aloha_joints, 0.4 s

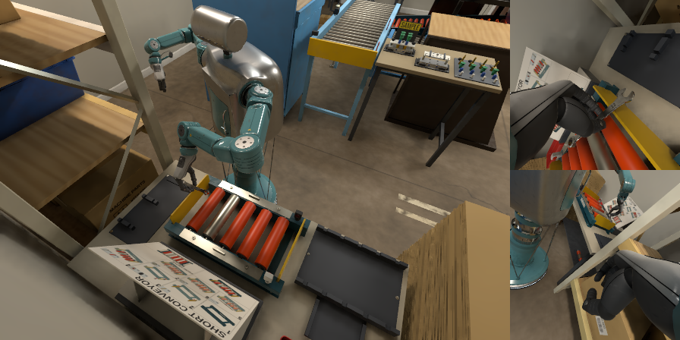R joints 102 109 -96 125 120 -70 -61, 288 -380 195, 0 0 -100, 31 95 0, 9, tips 17 30 106, 18 64 107, 7 44 75. L joints 106 56 -108 132 56 -101 96, 414 297 164, -19 25 -95, -90 -43 6, 9, tips 15 -35 124, 21 -58 125, 4 -59 125. Torso joints 306. Base. Camera 518 920 941, -35 -55 -76, -85 53 1
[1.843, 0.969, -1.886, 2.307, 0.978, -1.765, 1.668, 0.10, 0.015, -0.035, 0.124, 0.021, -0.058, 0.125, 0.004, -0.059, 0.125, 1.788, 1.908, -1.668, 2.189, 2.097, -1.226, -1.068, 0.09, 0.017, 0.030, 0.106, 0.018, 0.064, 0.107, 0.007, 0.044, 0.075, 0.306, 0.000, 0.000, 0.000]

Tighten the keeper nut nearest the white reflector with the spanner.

[1.851, 1.116, -1.872, 2.193, 1.120, -1.902, 1.893, 0.00, 0.016, -0.045, 0.121, 0.020, -0.051, 0.123, 0.004, -0.056, 0.124, 1.790, 1.909, -1.666, 2.189, 2.098, -1.229, -1.067, 0.09, 0.018, 0.030, 0.106, 0.018, 0.064, 0.107, 0.007, 0.044, 0.075, 0.305, 0.000, 0.000, 0.000]
